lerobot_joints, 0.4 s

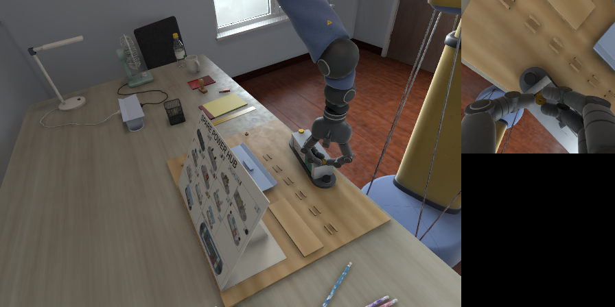R joints 88 29 -130 109 -54 -16 -125, 617 -171 79, 2 -5 -100, 36 -93 5, 9, tips 0 -16 158, 15 15 159, -15 16 160. Torso joints 903. Camera 1191 188 707, -41 -64 -65, -77 62 -13
{"j1.pos": 87.9, "j2.pos": 29.2, "j3.pos": -130.0, "j4.pos": 108.8, "j5.pos": -53.6, "j6.pos": -16.3, "j7.pos": -125.2, "grip.pos": 6, "thumb_x.pos": 0.0, "thumb_y.pos": -16.0, "thumb_z.pos": 157.8, "index_x.pos": 15.2, "index_y.pos": 14.8, "index_z.pos": 159.4, "middle_x.pos": -15.2, "middle_y.pos": 15.5, "middle_z.pos": 159.9, "t1.pos": 902.9}

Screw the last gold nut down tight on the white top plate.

{"j1.pos": 84.5, "j2.pos": 31.1, "j3.pos": -123.8, "j4.pos": 107.2, "j5.pos": -59.2, "j6.pos": -15.2, "j7.pos": -83.7, "grip.pos": 0, "thumb_x.pos": 0.0, "thumb_y.pos": -12.6, "thumb_z.pos": 156.6, "index_x.pos": 15.2, "index_y.pos": 12.9, "index_z.pos": 158.4, "middle_x.pos": -15.2, "middle_y.pos": 11.1, "middle_z.pos": 158.8, "t1.pos": 901.7}
